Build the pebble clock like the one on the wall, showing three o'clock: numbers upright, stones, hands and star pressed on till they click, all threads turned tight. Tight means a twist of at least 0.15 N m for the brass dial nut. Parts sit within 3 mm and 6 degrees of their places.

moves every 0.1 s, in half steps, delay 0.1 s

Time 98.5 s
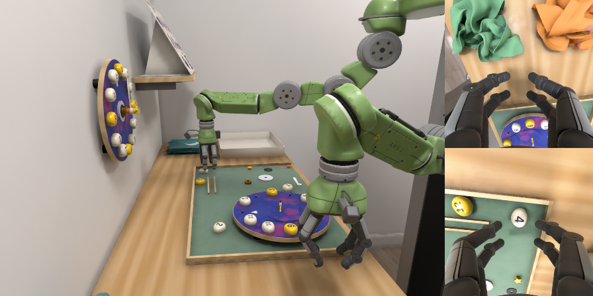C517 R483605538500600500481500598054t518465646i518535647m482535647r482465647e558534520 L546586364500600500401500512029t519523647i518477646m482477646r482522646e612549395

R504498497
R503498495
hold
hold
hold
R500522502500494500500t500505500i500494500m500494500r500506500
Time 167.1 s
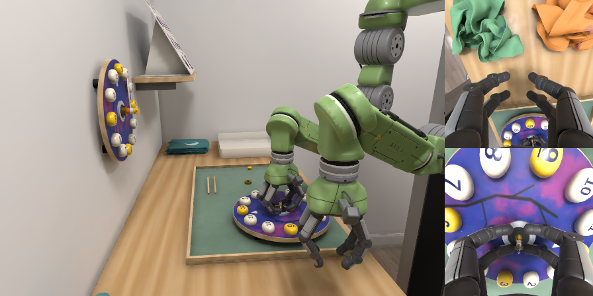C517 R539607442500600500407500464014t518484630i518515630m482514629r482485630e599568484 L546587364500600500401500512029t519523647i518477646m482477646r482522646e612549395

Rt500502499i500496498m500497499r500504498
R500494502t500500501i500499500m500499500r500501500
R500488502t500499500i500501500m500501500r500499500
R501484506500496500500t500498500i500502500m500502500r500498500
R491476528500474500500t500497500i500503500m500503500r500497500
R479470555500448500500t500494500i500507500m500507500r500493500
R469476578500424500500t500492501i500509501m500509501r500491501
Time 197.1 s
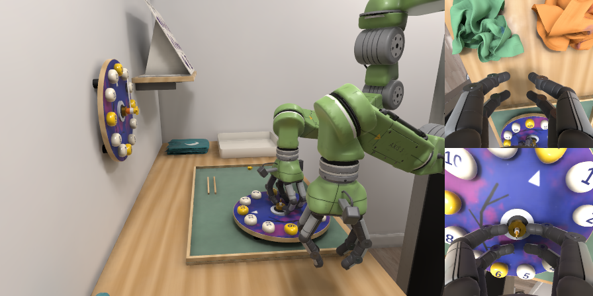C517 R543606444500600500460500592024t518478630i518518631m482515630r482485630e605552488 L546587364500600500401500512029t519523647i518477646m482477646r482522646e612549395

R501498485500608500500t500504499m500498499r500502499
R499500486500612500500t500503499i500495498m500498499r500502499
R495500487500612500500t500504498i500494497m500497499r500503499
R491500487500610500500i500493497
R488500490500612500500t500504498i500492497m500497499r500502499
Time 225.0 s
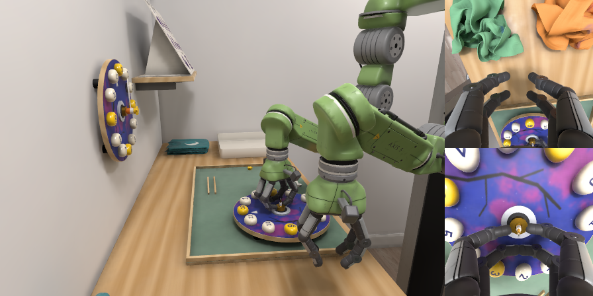C517 R536607447500600500412500452019t517483631i518518631m482506627r482495627e598568486 L546586364500600500401500512029t519523647i518477646m482477646r482522646e612549395

hold
Ri499470478
hold
Rt501511494i499483491m500489493r500511493
R504498497t499500500i500499500m500499500r500501500
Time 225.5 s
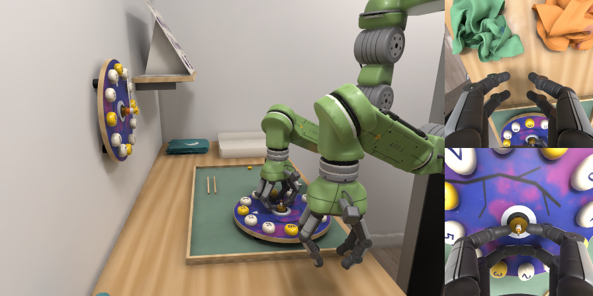C517 R537607446500600499411500455019t517483630i518518631m482506627r482495627e598568486 L546587364500600500401500512029t519523647i518477646m482477646r482522646e612549395

R504496497t500499500i500501500m500501500r500499500
R504494497t500498500i500502500r500499500
R504490499t500498500i500502500m500502500r500498500
R502482502t500498500i500502500m500502500r500498500
R502484502t501493499i500506499m500513501r500487501
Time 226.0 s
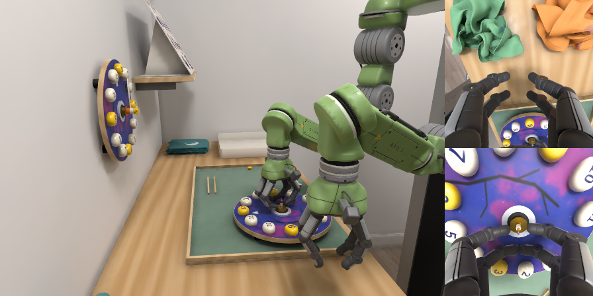C517 R537604446500600500411500455024t517480631i518520632m482508628r482492628e598567485 L546587363500600500401500512029t519523647i518477646m482477646r482522646e612549395

Rt501496500i500504499m500513502r500486502e498484498
Rt501499500i500502499m500511502
R500498502m500506502
Ri500499500r500497501
R502502500m500502501
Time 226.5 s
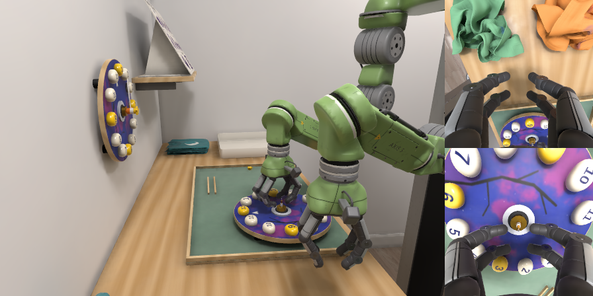C517 R537604446500600500411500455031t518477631i518524630m482522630r482478630e598566485 L546587364500600500401500512029t519523647i518477646m482477646r482522646e612549395

R504510497
R504512497
R504510499
R502504500
hold
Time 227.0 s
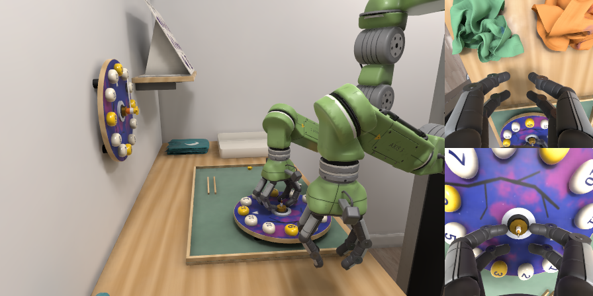C517 R537606445500600500411500455030t518477631i518523631m482523631r482477630e599567485 L546587364500600500401500512029t519523647i518477646m482477646r482522646e612549395

hold
R502500502
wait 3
Rt501506500i500495500m500495500r500505500
hold
Rt500505500i500495500m500495500r500505500
Rt500498499i500495500m500495500r500505500
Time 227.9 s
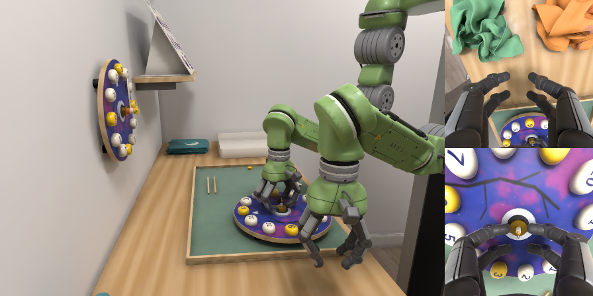C517 R537606445500600500411500455022t519481631i518520631m482519631r482481630e599567485 L546587364500600500401500512029t519523647i518477646m482477646r482522646e612549395

Ri500500499m500495500r500505500
Ri500500499m500495500r500505500
Rm500495500r500505500
Rm500495500r500505500
Rm500495500r500505500
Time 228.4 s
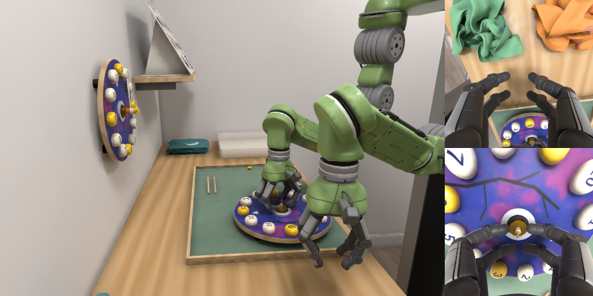C517 R537606445500600500411500455025t519479630i518519630m482512631r482488630e599567485 L546587364500600500401500512029t519523647i518477646m482477646r482522646e612549395

Rm500495500r500505500
Rm500495500r500505500
Rt500507498i500493497m500494496r500506496
Rt500517493i500479488m500481486r500518486
Rt500523486i500469477m500472473r500528474
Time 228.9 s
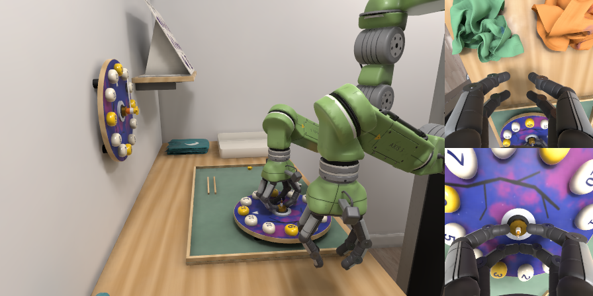C517 R537606445500600500411500455021t519481630i518518630m482506630r482494630e599567485 L546587364500600500401500512029t519523647i518477646m482477646r482522646e612549395

Rt500524483i500466473m500470470r500530471
Rt500526482i500464471m500469470r500532471
R500500502t501526481m500468470
R500504502500502500500i500463470
R500506502500504500500r500532470
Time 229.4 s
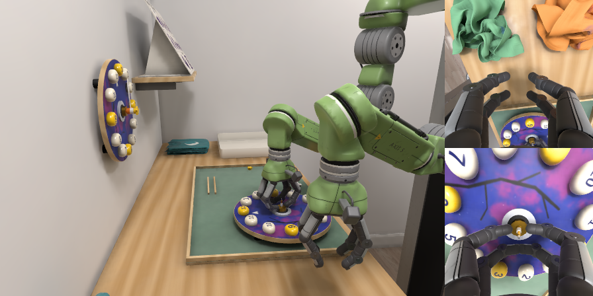C517 R537606445500600500410500456019t518483630i518518630m482505629r482495629e599567485 L546586364500600500401500512029t519523647i518477646m482477646r482522646e612549395

R501506504500506500500
R503506504502510500500
R503506504502518500500
R503506504500524500500
R505506505500526500500
